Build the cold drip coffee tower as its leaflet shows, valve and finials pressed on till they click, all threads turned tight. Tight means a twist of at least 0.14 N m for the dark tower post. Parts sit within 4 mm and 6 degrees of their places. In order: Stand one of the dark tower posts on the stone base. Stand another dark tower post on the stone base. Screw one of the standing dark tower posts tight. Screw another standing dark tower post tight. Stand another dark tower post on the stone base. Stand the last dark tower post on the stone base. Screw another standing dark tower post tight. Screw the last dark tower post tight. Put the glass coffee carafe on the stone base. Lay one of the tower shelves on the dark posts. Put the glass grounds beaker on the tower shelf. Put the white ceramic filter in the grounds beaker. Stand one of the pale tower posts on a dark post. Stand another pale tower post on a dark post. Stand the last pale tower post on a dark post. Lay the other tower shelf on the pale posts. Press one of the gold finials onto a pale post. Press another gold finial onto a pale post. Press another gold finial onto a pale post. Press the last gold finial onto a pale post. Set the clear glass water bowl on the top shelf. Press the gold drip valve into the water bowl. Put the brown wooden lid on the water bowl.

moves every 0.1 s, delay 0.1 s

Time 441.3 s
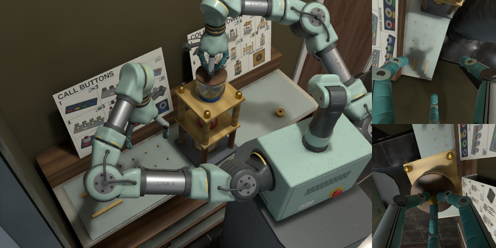C552 R522724478499600495515505599014t500483644i512507644m487507644e592679482 L469743430500600500598500481114t500565646i557467647m443468647e450714370

hold
hold
hold
hold
R502500500t500514493i484490490m515489490
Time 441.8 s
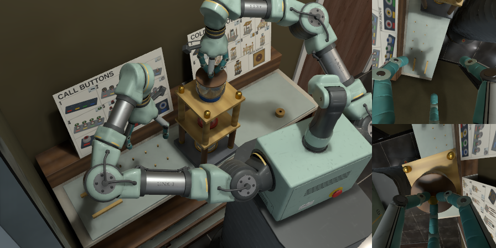C552 R522725478499600495515505599014t500483645i512507644m487507644e592681484 L469743430500600500598500481114t500565646i557467647m443468647e450714370

Rt500501500i499500500m501500500
R502500500t500499500i501501500m499501500
Rt500498500i502501500m498501500
Rt500499499
R502497499
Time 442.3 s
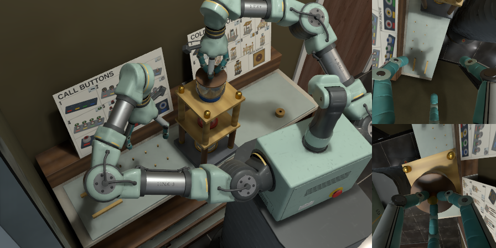C552 R522726478499600495515505599019t500480645i514508645m485508644e592681484 L469743430500600500598500481114t500565646i557467647m443468647e450714370

R502483499
R506470501
R522468508
R542477517501500500500t500500501i503502501m498502501
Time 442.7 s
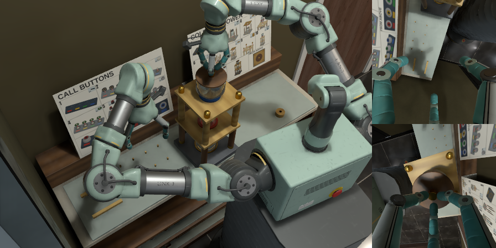C552 R523720479499600495515505599020t500480645i514508645m485508644e592679482 L469743430500600500598500481114t500565646i557467647m443468647e450714370

R559497526t500499501i505503501m496503501
R569516531501500500500t500498502i505503502m496503502
R573529533501500499500t500498501
R573534533502500499500t500498501i502502501m498501501
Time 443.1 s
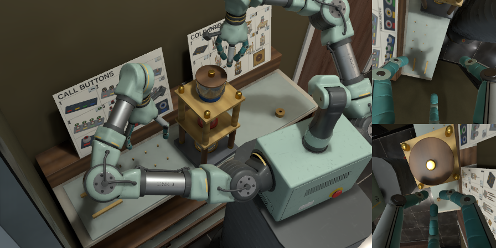C552 R540720487499600496515504599027t500478646i519510646m481511646e607676488 L469743430500600500598500481114t500565646i557467647m443468647e450714370

R572536532
R572536531502500499500
R573536531502500499500
R572535532
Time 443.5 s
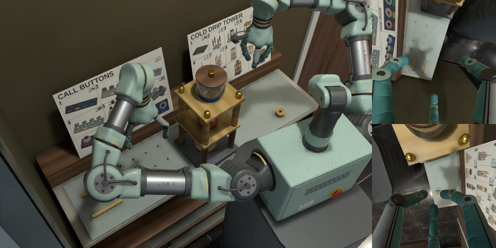C552 R563732497499600498515502599030t500477647i520512647m480511646e630682500 L469743430501600500598499481114t500565646i557467647m443468647e450714369

R566532529
R555527524501500500500
R537517515
R520508507
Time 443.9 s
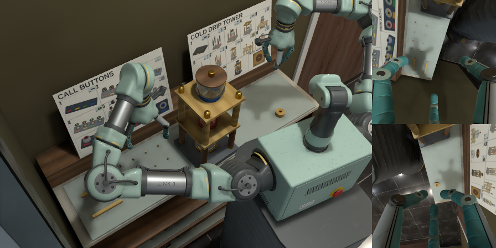C552 R583742507499600499515501599030t500477647i520512647m480511646e652690504 L469743430500600500598500481114t500565646i557467647m443468647e450714369

R508502502501500499500
hold
hold
R501499499
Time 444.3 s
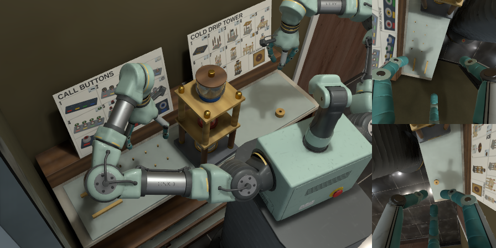C552 R586743508500600500515500599030t500477647i520512647m480511646e656692504 L469743430501600500598500481114t500565646i557467647m443468647e450714369

hold
hold
hold
hold
hold
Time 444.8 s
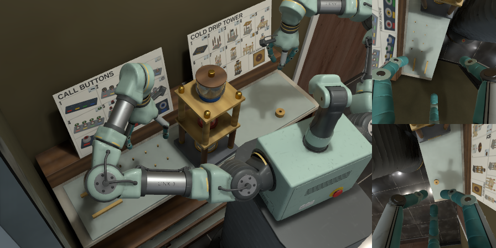C552 R586743508500600500515500599030t500477647i520512647m480511646e656691504 L469743430500600500598500481114t500565646i557467647m443468647e450714369

hold
hold
hold
hold
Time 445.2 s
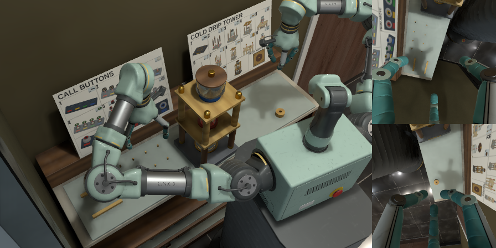C552 R586743508500600500515500599030t500477647i520512647m480511646e656691504 L469743430500600500598500481114t500565646i557467647m443468647e450714369

hold
hold
hold
hold
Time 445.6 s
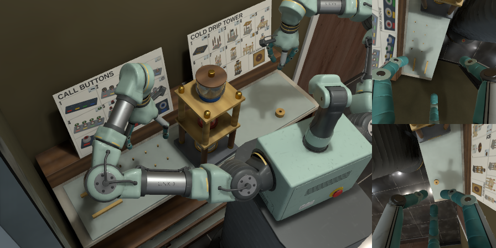C552 R586743508500600500515500599030t500477647i520512647m480511646e656691504 L469743430500600500598500481114t500565646i557467647m443468647e450714369

done
